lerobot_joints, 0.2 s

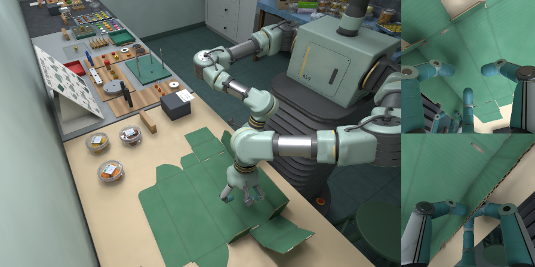R joints 83 17 -99 121 -149 108 75, 416 -26 55, 24 -2 -97, -97 7 -24, 0, tips 0 -10 132, 5 5 132, -6 5 132. L joints 102 20 -113 78 -101 88 23, 580 123 120, 0 0 -100, 100 -8 0, 46, tips 0 31 133, 27 -15 133, -27 -16 133. Torso joints 323. Base. Camera 898 381 805, -39 -58 -72, -81 58 -2
{"right_j1.pos": 83.4, "right_j2.pos": 17.2, "right_j3.pos": -99.1, "right_j4.pos": 120.8, "right_j5.pos": -149.2, "right_j6.pos": 107.8, "right_j7.pos": 75.3, "right_grip.pos": 0, "right_thumb_x.pos": 0.0, "right_thumb_y.pos": -10.1, "right_thumb_z.pos": 132.0, "right_index_x.pos": 4.9, "right_index_y.pos": 4.9, "right_index_z.pos": 131.7, "right_middle_x.pos": -5.8, "right_middle_y.pos": 4.6, "right_middle_z.pos": 132.0, "left_j1.pos": 101.8, "left_j2.pos": 20.5, "left_j3.pos": -113.4, "left_j4.pos": 77.6, "left_j5.pos": -100.5, "left_j6.pos": 87.6, "left_j7.pos": 22.8, "left_grip.pos": 32, "left_thumb_x.pos": 0.0, "left_thumb_y.pos": 30.8, "left_thumb_z.pos": 132.6, "left_index_x.pos": 26.8, "left_index_y.pos": -15.2, "left_index_z.pos": 132.6, "left_middle_x.pos": -26.9, "left_middle_y.pos": -15.5, "left_middle_z.pos": 132.9, "t1.pos": 323.5, "forward.pos": 0.0, "left.pos": 0.0, "turn_left.pos": 0.0}

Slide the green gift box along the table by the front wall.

{"right_j1.pos": 83.3, "right_j2.pos": 17.0, "right_j3.pos": -99.1, "right_j4.pos": 120.7, "right_j5.pos": -149.2, "right_j6.pos": 107.8, "right_j7.pos": 75.2, "right_grip.pos": 7, "right_thumb_x.pos": 0.0, "right_thumb_y.pos": 6.1, "right_thumb_z.pos": 119.2, "right_index_x.pos": -14.8, "right_index_y.pos": -8.5, "right_index_z.pos": 110.6, "right_middle_x.pos": 13.9, "right_middle_y.pos": -7.8, "right_middle_z.pos": 110.4, "left_j1.pos": 101.9, "left_j2.pos": 20.5, "left_j3.pos": -113.5, "left_j4.pos": 77.6, "left_j5.pos": -100.5, "left_j6.pos": 87.7, "left_j7.pos": 22.7, "left_grip.pos": 32, "left_thumb_x.pos": 0.0, "left_thumb_y.pos": 31.4, "left_thumb_z.pos": 132.4, "left_index_x.pos": 26.9, "left_index_y.pos": -14.6, "left_index_z.pos": 132.7, "left_middle_x.pos": -26.9, "left_middle_y.pos": -15.0, "left_middle_z.pos": 132.7, "t1.pos": 323.5, "forward.pos": 0.0, "left.pos": 0.0, "turn_left.pos": 0.0}
